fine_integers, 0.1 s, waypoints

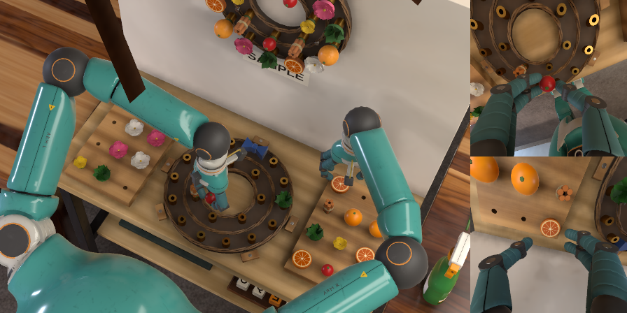R 608 -227 911, 9 4 -100, -35 94 1, 50, tips 0 -34 145, 12 33 147, -12 33 147. L 397 -2 941, 1 2 -100, -50 -87 -2, 19, tips 0 18 145, 12 -19 147, -12 -17 147. Base. Camera -285 -397 2428, 46 23 -86, 47 -88 2
60848,-22729,91075,-5337,29974,382,5002,0,-3417,14549,1152,3304,14676,-1151,3287,14681,39724,-185,94108,-30141,8074,-53,1876,0,1811,14545,1151,-1861,14686,-1152,-1690,14669,0,0,0

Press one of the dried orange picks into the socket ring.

60838,-22611,90757,-5280,29970,358,5039,0,-3376,14564,1151,3287,14685,-1152,3309,14704,39691,-231,92492,-30185,8072,-67,358,0,1665,14445,1151,-1577,14594,-1152,-1506,14639,16,-14,5
